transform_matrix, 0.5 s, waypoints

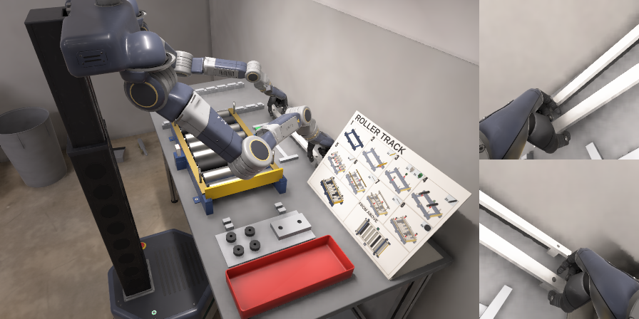R 641 -157 45, 0 0 -100, 100 -3 0, 23, tips 15 20 124, 15 73 125, 7 43 74, -10 40 66, -22 39 60. L 650 202 45, 0 0 -100, -100 3 0, 23, tips 15 -21 124, 15 -74 125, 6 -43 74, -10 -40 66, -21 -39 60. Base. Camera 15 -963 794, 28 74 -61, 93 -37 -1
right matrix: 0.032 0.999 0.002 0.641 0.999 -0.032 0.003 -0.157 0.003 0.002 -1.000 0.045; gripper: 0.023; thumb: 0.015 0.020 0.124; index: 0.015 0.073 0.125; middle: 0.007 0.043 0.074; ring: -0.010 0.040 0.066; little: -0.022 0.039 0.060
left matrix: -0.026 -1.000 0.004 0.650 -1.000 0.026 -0.002 0.202 0.002 -0.004 -1.000 0.045; gripper: 0.023; thumb: 0.015 -0.021 0.124; index: 0.015 -0.074 0.125; middle: 0.006 -0.043 0.074; ring: -0.010 -0.040 0.066; little: -0.021 -0.039 0.060
base: 0.000 0.000 0.000

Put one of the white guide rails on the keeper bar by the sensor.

right matrix: 0.023 1.000 0.004 0.641 1.000 -0.023 0.003 -0.157 0.003 0.004 -1.000 0.041; gripper: 0.015; thumb: 0.015 0.026 0.124; index: 0.015 0.068 0.125; little: -0.021 0.039 0.060
left matrix: -0.025 -1.000 0.004 0.650 -1.000 0.025 -0.002 0.202 0.002 -0.004 -1.000 0.041; gripper: 0.016; thumb: 0.015 -0.026 0.124; index: 0.015 -0.070 0.125; middle: 0.006 -0.044 0.074; ring: -0.010 -0.040 0.065
